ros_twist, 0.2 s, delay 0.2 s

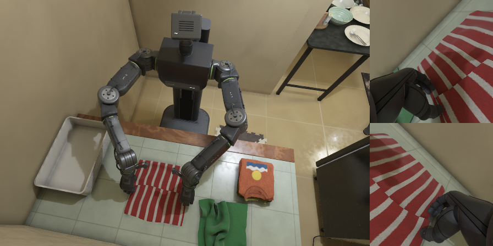R 677 -133 885, -17 0 -98, 98 0 -17, 32, tips 13 17 104, 18 61 105, 3 61 105, -10 61 102, -23 63 92. L 679 118 885, -18 1 -98, -98 3 18, 32, tips 13 -17 104, 18 -61 105, 3 -61 105, -11 -62 102, -23 -63 91. Base. Camera 826 125 1909, -46 -7 -89, -19 98 2

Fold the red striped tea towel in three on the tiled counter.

right_twist: {linear: {x: 0.026, y: 0.000, z: 0.040}, angular: {x: -0.03, y: -0.13, z: -0.04}}
right_gripper: {position: 0.032}
right_thumb: {thumb_x: 0.000, thumb_y: 0.000, thumb_z: 0.000}
right_index: {index_x: 0.000, index_y: 0.000, index_z: 0.000}
right_middle: {middle_x: 0.000, middle_y: 0.000, middle_z: 0.000}
right_ring: {ring_x: 0.000, ring_y: 0.000, ring_z: 0.000}
right_little: {little_x: 0.000, little_y: 0.000, little_z: 0.000}
left_twist: {linear: {x: 0.025, y: -0.002, z: 0.039}, angular: {x: -0.02, y: -0.13, z: 0.04}}
left_gripper: {position: 0.032}
left_thumb: {thumb_x: 0.000, thumb_y: 0.000, thumb_z: 0.000}
left_index: {index_x: 0.000, index_y: 0.000, index_z: 0.000}
left_middle: {middle_x: 0.000, middle_y: 0.000, middle_z: 0.000}
left_ring: {ring_x: 0.000, ring_y: 0.000, ring_z: 0.000}
left_little: {little_x: 0.000, little_y: 0.000, little_z: 0.000}
cmd_vel: {linear: {x: 0.000, y: 0.000}, angular: {z: 0.00}}
